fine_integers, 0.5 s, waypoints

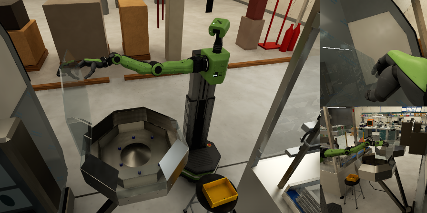R 295 -949 1528, 67 -58 -47, -41 -81 42, 41, tips 15 19 124, 21 76 125, 4 75 125, -12 75 121. Camera 1379 -743 2072, -78 18 -61, 22 97 0
29476,-94856,152834,22660,-2497,11323,4149,1526,1895,12449,2095,7569,12495,405,7520,12505,-1213,7549,12125

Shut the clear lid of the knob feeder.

29465,-92038,154818,23807,-1979,10384,3121,1481,2068,12496,2082,7333,12563,407,7381,12554,-1212,7344,12125
